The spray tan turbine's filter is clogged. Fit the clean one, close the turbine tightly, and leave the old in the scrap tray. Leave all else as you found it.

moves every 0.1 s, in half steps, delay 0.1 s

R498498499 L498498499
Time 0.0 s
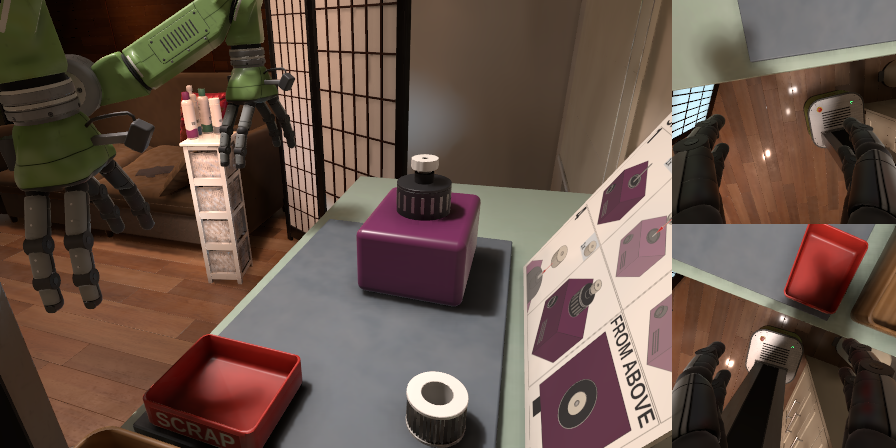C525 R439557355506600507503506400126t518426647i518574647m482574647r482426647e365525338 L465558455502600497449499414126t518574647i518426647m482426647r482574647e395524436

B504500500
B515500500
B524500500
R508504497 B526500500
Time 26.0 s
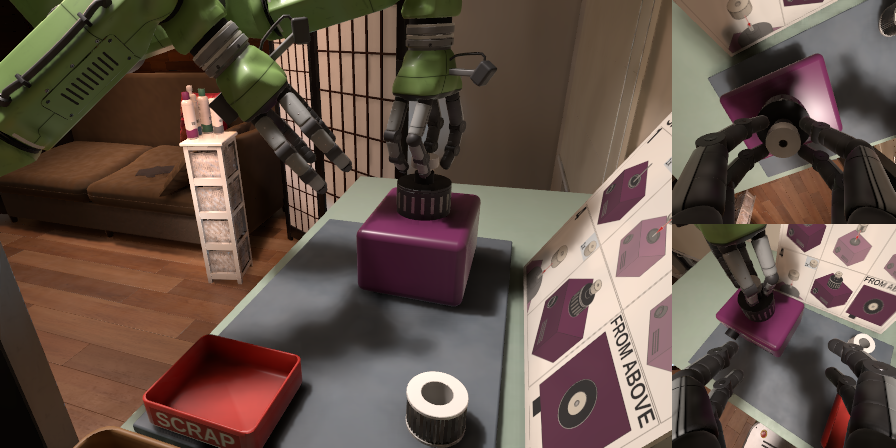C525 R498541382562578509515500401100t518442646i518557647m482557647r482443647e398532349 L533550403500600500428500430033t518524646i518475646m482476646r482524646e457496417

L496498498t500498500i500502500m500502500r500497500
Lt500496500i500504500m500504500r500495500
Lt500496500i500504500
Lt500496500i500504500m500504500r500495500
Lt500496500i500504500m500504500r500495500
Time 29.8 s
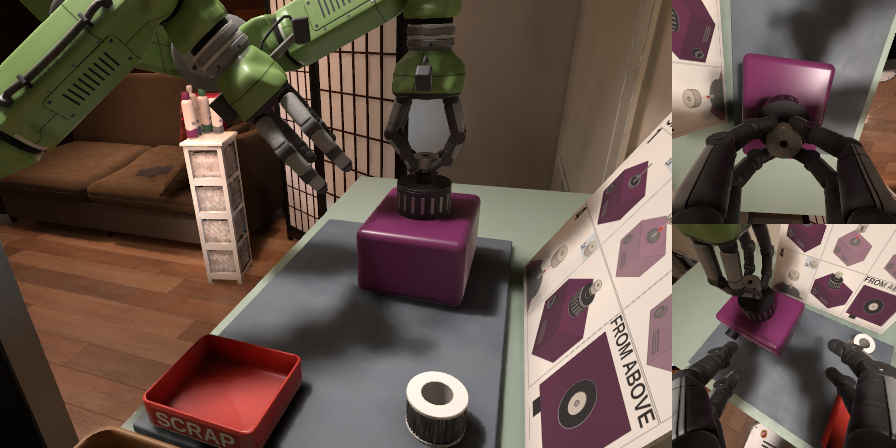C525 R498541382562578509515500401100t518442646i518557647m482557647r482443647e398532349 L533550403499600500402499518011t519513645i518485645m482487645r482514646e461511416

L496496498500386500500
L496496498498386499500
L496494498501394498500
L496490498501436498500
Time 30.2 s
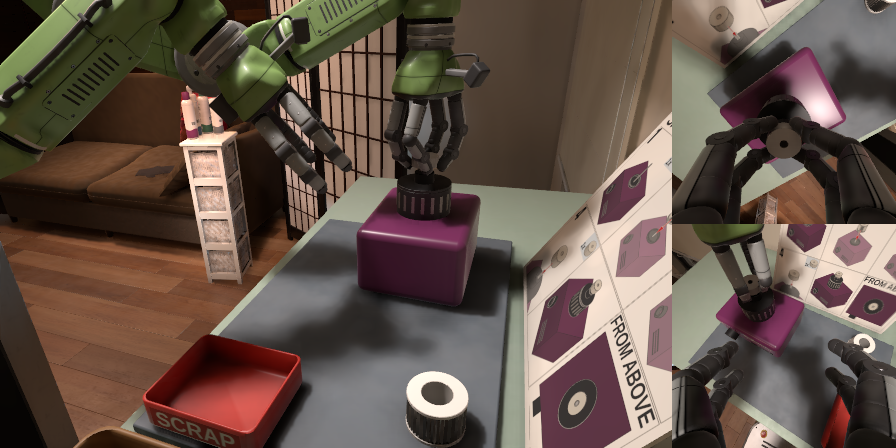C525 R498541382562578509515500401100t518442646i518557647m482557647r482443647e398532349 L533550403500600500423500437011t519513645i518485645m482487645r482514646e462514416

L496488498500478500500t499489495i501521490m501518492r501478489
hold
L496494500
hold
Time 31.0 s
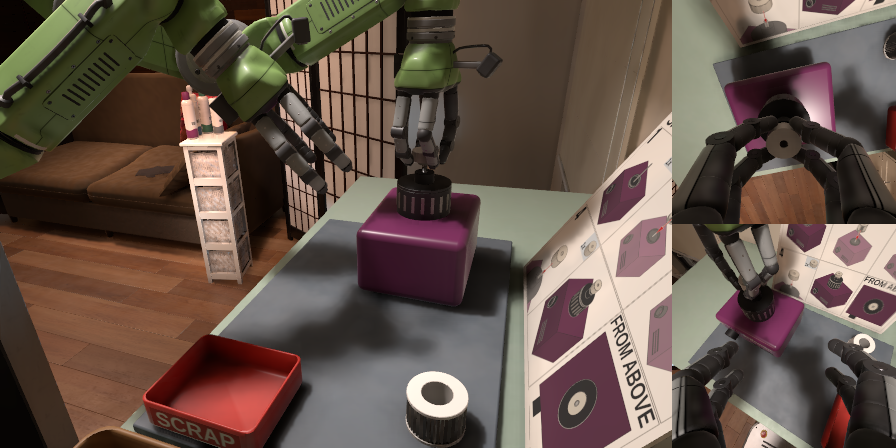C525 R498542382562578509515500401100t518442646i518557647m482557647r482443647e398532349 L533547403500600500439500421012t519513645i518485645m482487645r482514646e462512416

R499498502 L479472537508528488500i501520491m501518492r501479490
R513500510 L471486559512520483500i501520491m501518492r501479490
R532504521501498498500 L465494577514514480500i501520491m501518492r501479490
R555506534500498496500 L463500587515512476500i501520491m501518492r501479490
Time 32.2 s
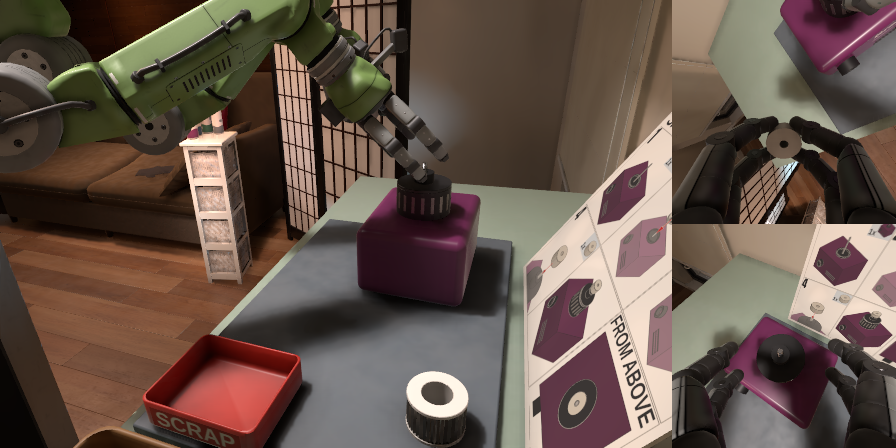C525 R529546401565575512519500402100t518442646i518557647m482557647r482443647e421521361 L516542451547585522425552459011t519513645i518486645m482487645r482513645e427538432

R502498501 L483500532509504491500i502520491m502518492r502479490
L491498516i502520491m502518492r502479490
L497498503503500499500i502520491m502518492r502479490
Li502520491m502518492r502479490
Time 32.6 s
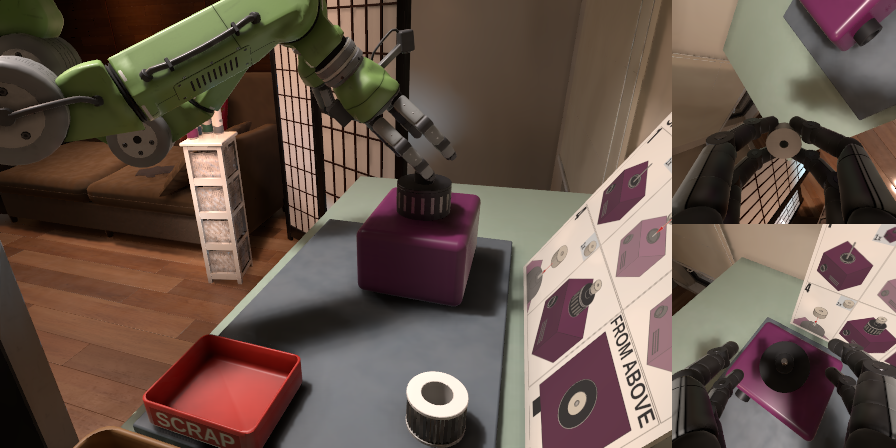C525 R531546402566574513519500402100t518442646i518557647m482557647r482443647e422520362 L513542459555580525429560464011t519513645i518486645m482487645r482513645e421543434

Li502520491m502518492r502479490
Li502520491m502518492r502479490
Li502520491m502518492r502479490
Li502520491m502518492r502479490
R494496499 Li502520490m502518492r502479489
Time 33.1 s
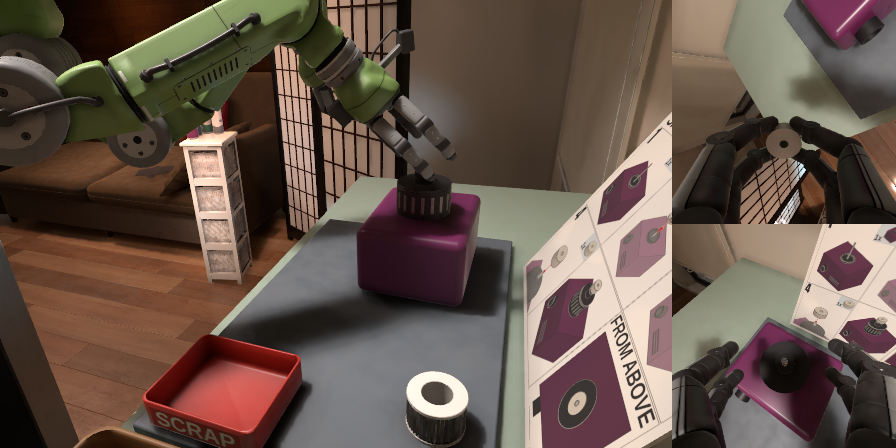C525 R531546403566574513520500402100t518442646i518557647m482557647r482443647e422520362 L513542459554580526429560465011t519513645i518486645m482487645r482513645e421543434

Li502520490m502518492r502479489
Li502520491m502518492r502479490
Li502520491m502518492r502479490
Li502520491m502518492r502479490
R503506499 Li502520491m502518492r502479490
R509518500 Li502520491m502518492r502479490
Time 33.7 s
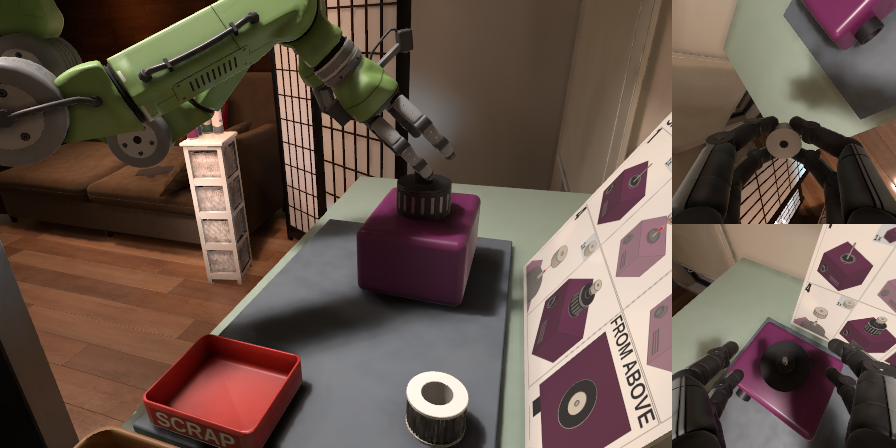C525 R531546403566574513520500402100t518442646i518557647m482557647r482443647e422520362 L513542459554580526429560465011t519513645i518486645m482487645r482513645e421543434

R515532500 Li502520491m502518492r502479490
R517540501 Li502520490m502518492r502479489
R513538501 Li502520490m502518492r502479489
R504526500 Li502520491m502518492r502479490
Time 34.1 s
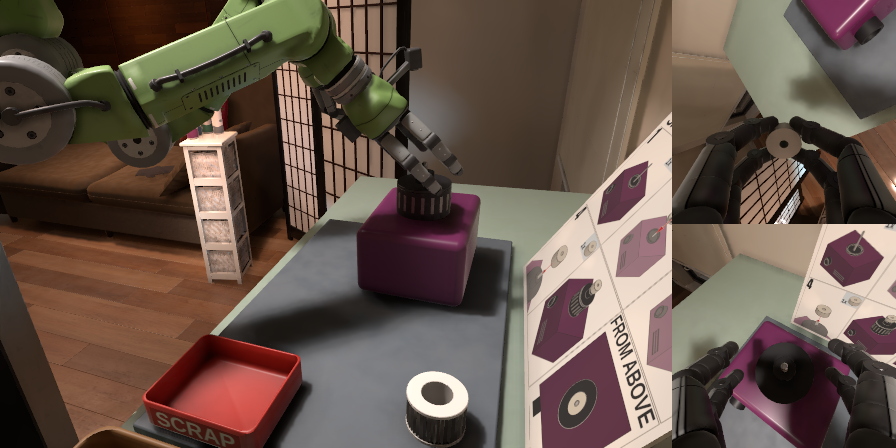C525 R534553403566574513519500402100t518442646i518557647m482557647r482443647e424520362 L513542459554580526429560465011t519513645i518486645m482487645r482513645e421543434

R501514498 Li502520491m502518492r502479490
Li502520491m502518492r502479490
R496498498 Lt498488495i502520491m502518493r502479490
Li502520491m502518493r502479490
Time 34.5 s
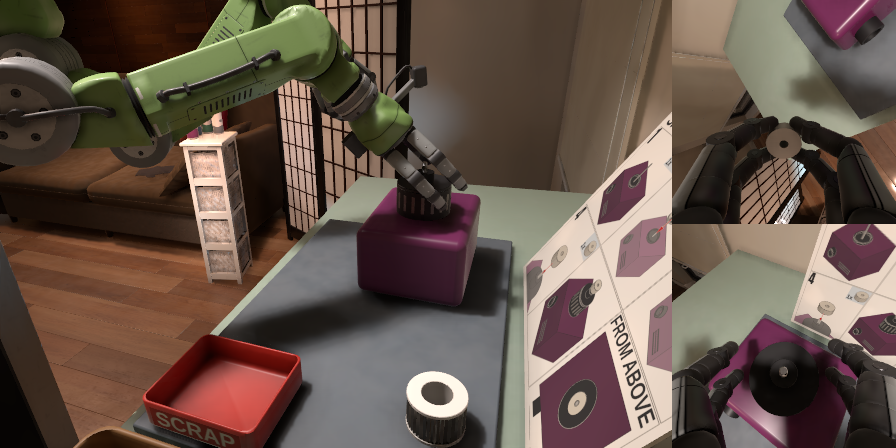C525 R536557403566574513519500402100t518442646i518557647m482557647r482443647e424520362 L513542459554580526429560465011t519513645i518486645m482487645r482513645e421543434

Li502520491m503518492r502479490
Rt500509501i500495500m500495500r500505500 Li503520491m503518492r503479490
Rt500514501i500490500m500490500r500510500 Li503520491m503518492r503479490
Rt500512500i500489500m500489500r500511500 Li503520491m503518492r503479490
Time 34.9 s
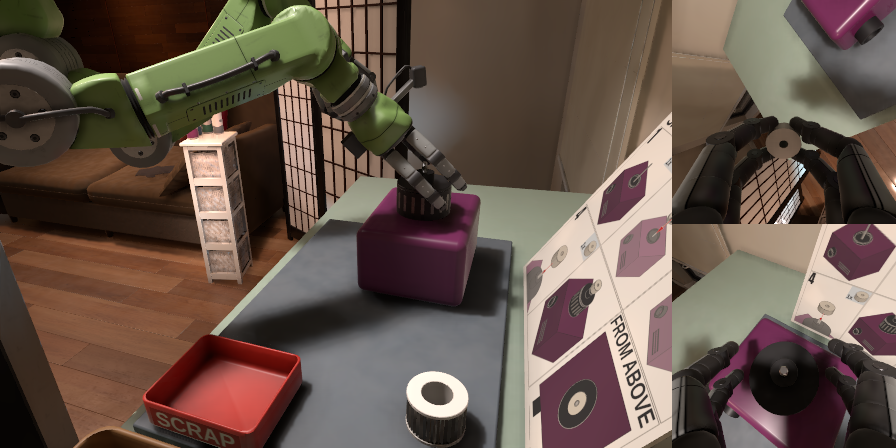C525 R535557403566574513520500402097t518444647i518557647m482557647r482444647e424520362 L513542459554580526429560465011t519513645i518486645m482486645r482513645e421543434

Ri500489500m500489500r500511500 Li503520491m503518492r503479490
Ri500490500m500490500r500509500 Li503520491m503519492r503479490
Rt500503500i500496500m500495500r500504500 Li503520491m503519492r503479490
Rt500501500m500500499r500501500 Li503520491m503519492r503479490
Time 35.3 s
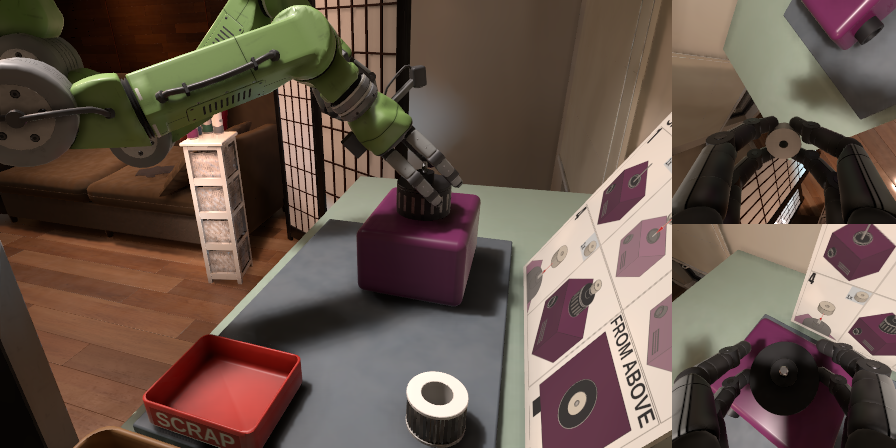C525 R535557403566574513520500402071t518456647i518543647m482545647r482455647e424520362 L513542459554580526429560465011t519513645i518486645m482486645r482513645e421543434

Rt500498500i500494499m500493499r500508499 Li503520491m503518492r503479490
Rt500504500i500485498m500483498r500517498 Li503520491m503518492r503479490
Rt500512499i500476495m500473496r500527496 Li503520490m503519491r503479490
Rt500513499i500480496m500472496r500527496 Li503520490m503519491r503479490
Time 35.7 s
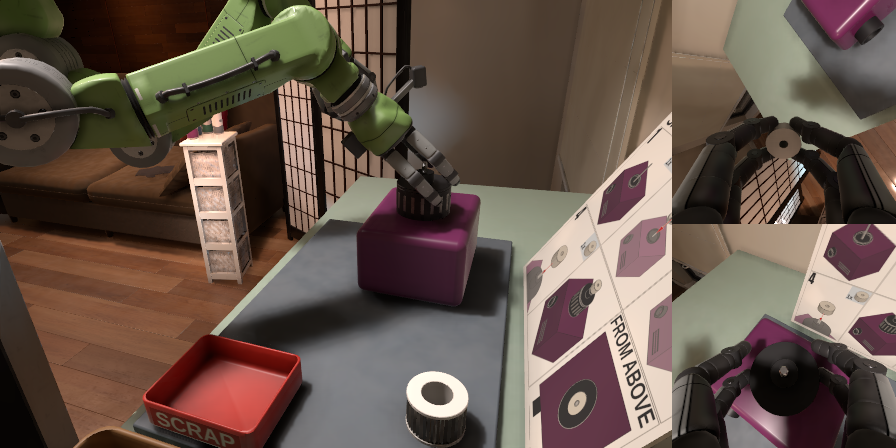C525 R535557403566574513520500402062t518457647i518535646m482544646r482456646e424520362 L513542459554580526429560465011t519513645i518486645m482486645r482513645e421543434

Rt500499500i500512502m500496500r500504500 Li503520491m503518492r503479490
R496486498m500495500r500505500 Li503520491m503518492r503479490
R496466498m500494500r500506500 Li503520491m503518492r503479490
R496444498m500492500r500508500 Li503520491m503518492r503479490
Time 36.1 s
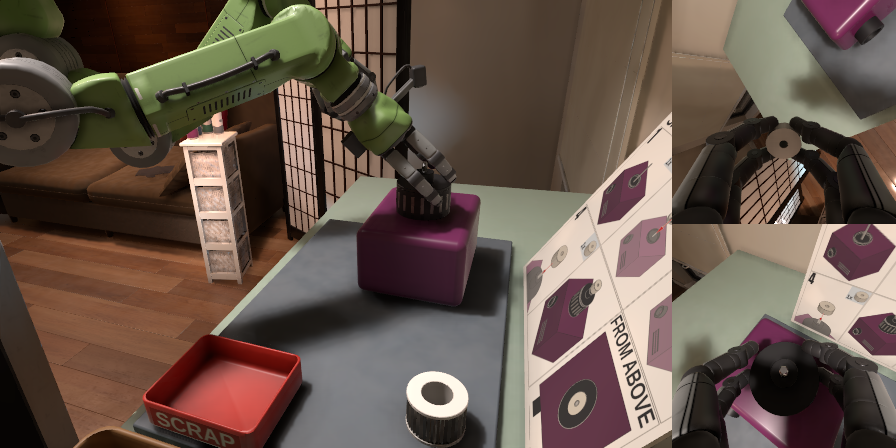C525 R535556403566574513520500402054t518463646i518533646m482544646r482456647e424520362 L513542459554580526429560465011t519513645i518486645m482487645r482513645e421543434

R496426498t500499500m500491500 Li503520491m503518492r503479490
R490420493500502500500m500490500r500510500 Li503520491m503518492r503479490
R479426484m500490500 Li503520491m503518492r503479490
R461444474m500489500r500511499 Li503520491m503518492r503479490
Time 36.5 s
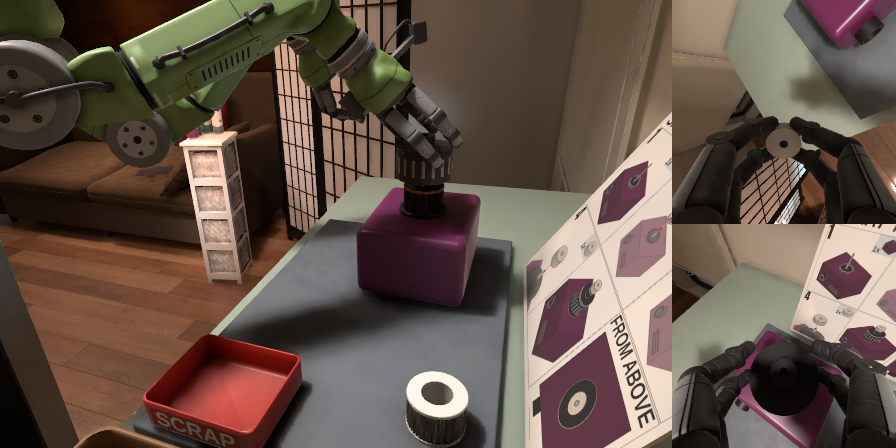C525 R535542403567573513519500402062t518461647i518539647m482544647r482456647e425516362 L513542459554580526429560465011t519513645i518486645m482487645r482513645e421543434

R443468461500504500500m500488499r500512499 Li503520491m503518492r503479490
R428496450500506500500m500487499r500513499 Li503520491m503518492r503479490
R422516445499506502500m500486499r500514499 Li503520491m503518492r503479490
R421530442499504502500e433546463 Li503520491m503518492r503479490
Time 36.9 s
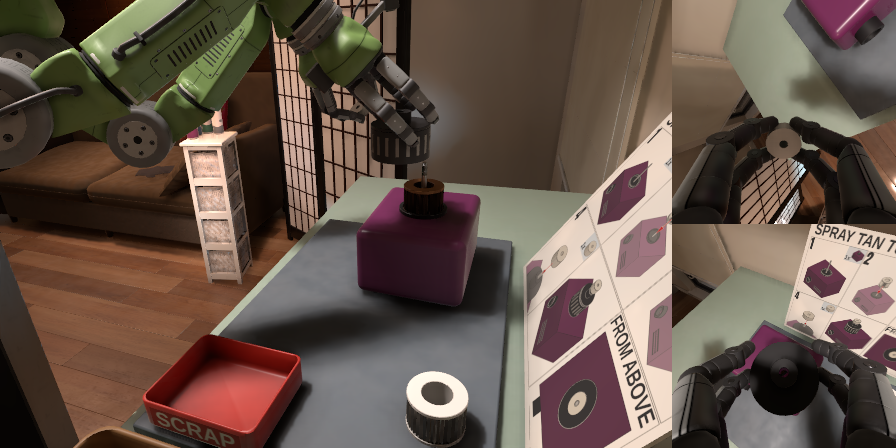C525 R524534395567573512517500401062t518461647i518539647m482544647r482456647e418521358 L513542459554580526428560465011t519513645i518486645m482487645r482513645e421543434

R423538443499506502500m500485498r500516498 Li503520491m503518492r503479490
R428546450499506502500m500484498 Li503520491m503518492r503479490
R441552460499506502500m500483498r500517498 Li503520491m503518492r503479490
R457550470r500518498 Li503520491m503518492r503479490
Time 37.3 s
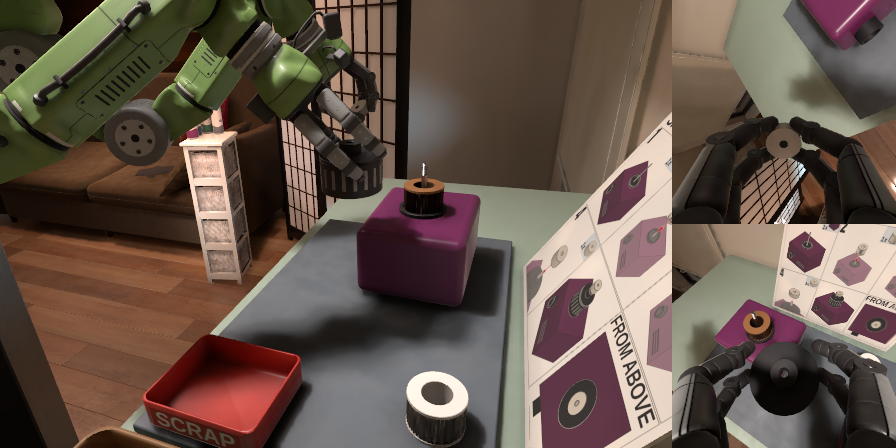C525 R507542384568573509513500401062t518461647i518539647m482544647r482456647e402532350 L513542459554580526428560465011t519513645i518486645m482487645r482513645e421542434

R469548477m500482498 Li503520491m503518492r503479490
R476548485m500481497r500519497 Li503520491m503518492r503479490
R482548487m500480497r500520497 Li503520491m503518492r503479490
R487546490r500521497 Li503520491m503518492r503479490
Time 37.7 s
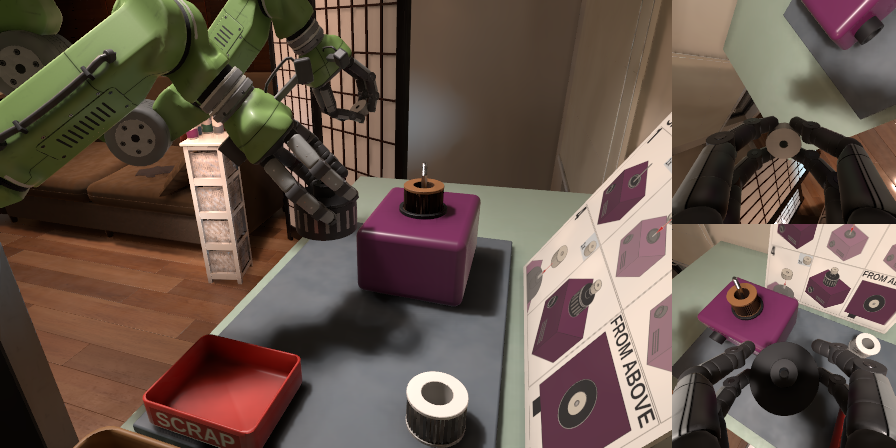C525 R500553379567574508512500401062t518461647i518539647m482544647r482456647e393538346 L513542459554580526429560465011t519513645i518486645m482487645r482513645e421542434

R488548492m500479497 Li503520491m503518492r503479490
R492548494m500478497r500522497 Li503520491m503518492r503479490
R495550498r500523496 Li503520491m503518492r503479490
R496550498m500477496r500524496 Li503520491m503518492r503479490
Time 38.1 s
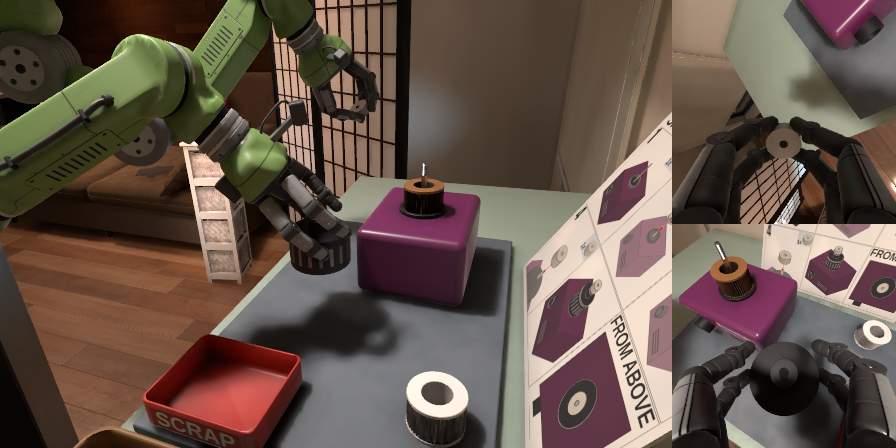C525 R498563377567574508512500401062t518461647i518539647m482543647r482456647e389542344 L513542459554580526429560465011t519513645i518486645m482487645r482513645e421542434

R496548498m500476496 Li503520491m503518492r503479490
R496548498m500475496r500525496 Li503520491m503518492r503479490
R498548499 Li503520491m503518492r503479490
R498544499m500474495r500526495 Li503520491m503518492r503479490
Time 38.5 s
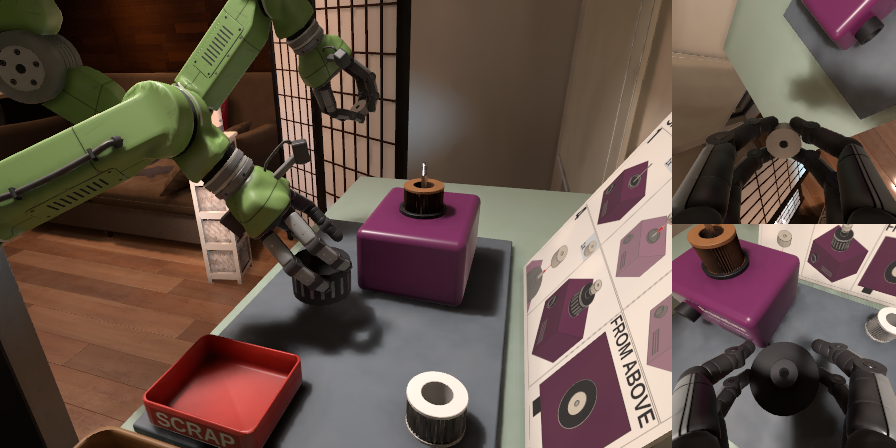C525 R498575377567574508512500401062t518461647i518539647m482543647r482457647e386545343 L513542459554580526429560465011t519513645i518486645m482487645r482513645e421542434

R496536498m500473495r500527495 Li503520491m503519492r503479491
R496524498 Li503520491m503519492r503479491
Rm500472495r500528495 Li503520491m503518492r503479490
Rr500529495 Li503520491m503519492r503479490
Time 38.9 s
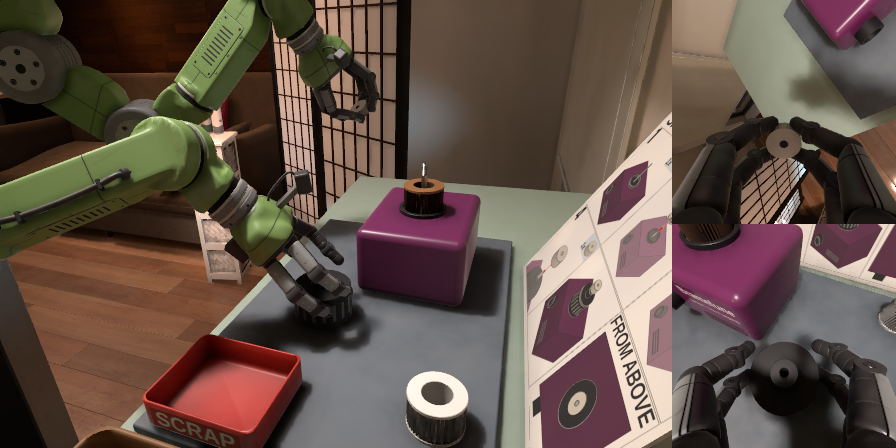C525 R498583377567574508512500401062t518461647i518539647m482543647r482457646e385546342 L513542459554580526429560465011t519513645i518486645m482487645r482513646e421542434

Rm500471494 Li503520491m503519492r503479490
Rm500470494r500530494 Li503520491m503519492r503479490
Rr500531494 Li503520491m503519492r503479490
Rm500469494 Li503520491m503519492r503479490
R499500497r500532493 Li503520491m503519491r503479490
Rm500468493r500533493 Li503520491m503519491r503479490
Rm500467493 Li503520491m503519491r503479490
Rr500534493 Li503520491m503519492r503479490
Rm500466492r500535492 Li503520491m503519492r503479490
Rt500496500i500504500m500469494r500532494 Li503520491m503519491r503479489
Rt500490500i500510500m500475496r500526496 Li503520491m503519491r503479489
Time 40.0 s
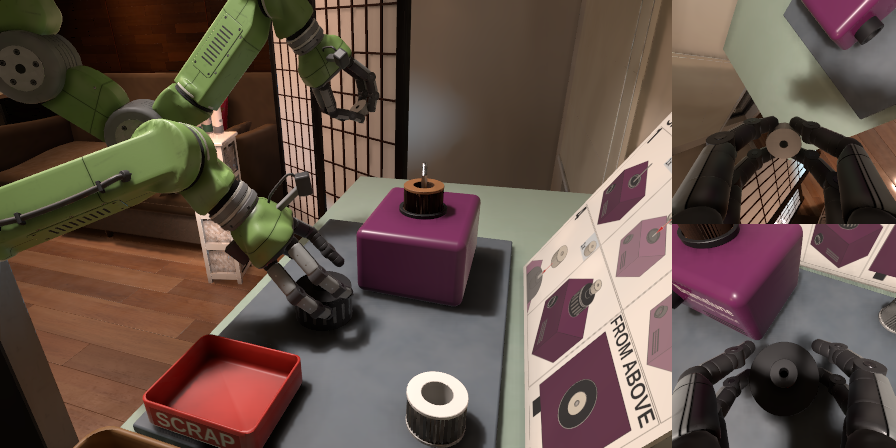C525 R498583377567574508512500401063t518461647i518539647m482543646r482457646e385546342 L513542459554580526429560465011t519513645i518486645m482487645r482513646e421542434

Rt500486500i500515500m500481499r500520499 Li503520491m503519491r503479490
Rt500486500i500515500m500487501r500514501 Li503520491m503519491r503479490
Rm500490501r500512501 Li503520491m503519491r503479490
Rm500492501r500509501 Li503520491m503519491r503479490
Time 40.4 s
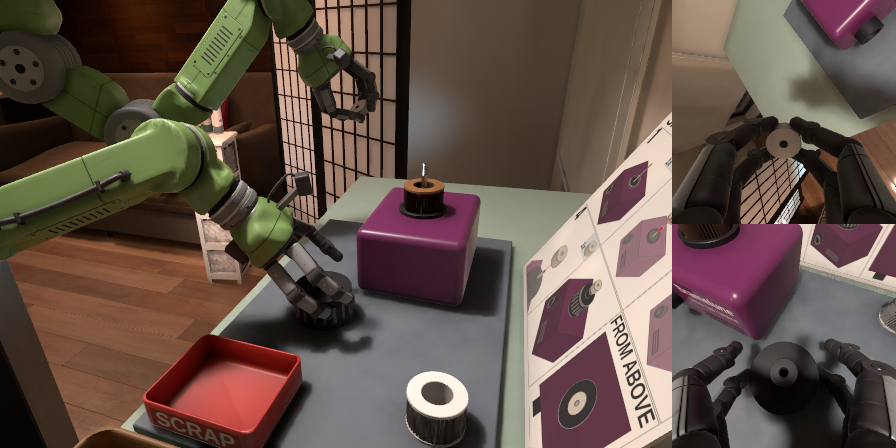C525 R498583377567574508512500401095t518444647i518555647m482544647r482456648e385546342 L513542459554580526429560465011t519513645i518486645m482487645r482513645e421542434

R498502499m500495501r500506501 Li503520491m503519491r503479490
Rm500498501r500504501 Li503520491m503519491r503479490
Rm500500501r500501500 Li503520491m503519491r503479490
Rm500502500r500499500 Li503520491m503519491r503479490
Rm500504499r500496499 Li503520491m503519491r503479490
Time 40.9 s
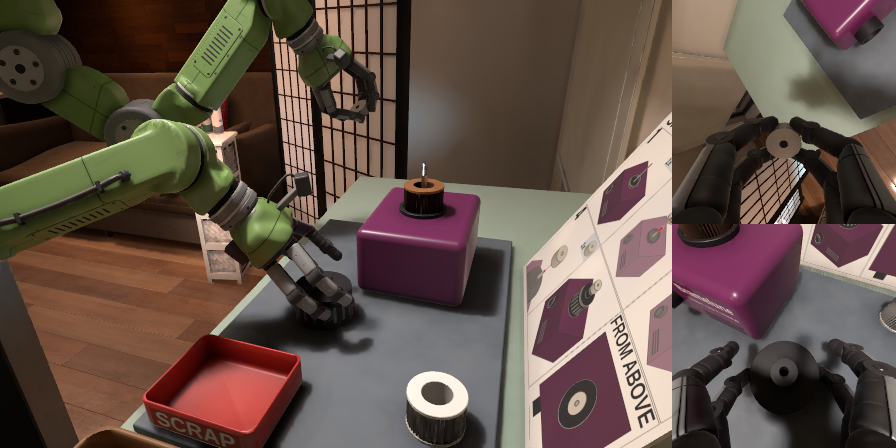C525 R498583377567574508512500401099t518442647i518558647m482545649r482455649e385547342 L513542459554580526429560465011t519513645i518486645m482487645r482513645e421542434

Rm500506499r500494499 Li503520491m503519491r503479490
Rm500510499r500491499 Li503520491m503519491r503479490
Rm500509499r500491499 Li503520491m503519491r503479490
Rr500493499 Li503520491m504519491r503479490
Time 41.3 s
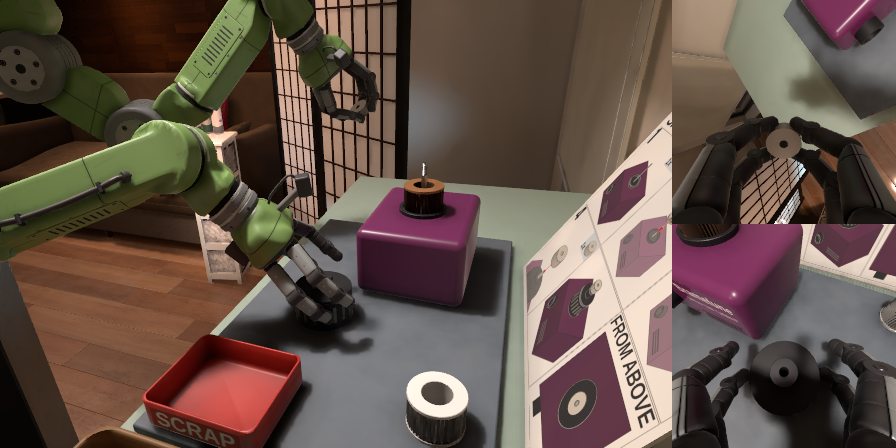C525 R498584377567574508512500401099t518442647i518558647m482552648r482449648e385547342 L513542459554580526429560465011t519513645i518486645m482487645r482513645e421542434

Rm500503499 Li504520491m504519491r503479490
Li504520491m504519491r503479490
Li504520491m504519491r504479490
R498494499 Li504520491m504519491r504479490
R498476499 Li504520491m504519491r504479490
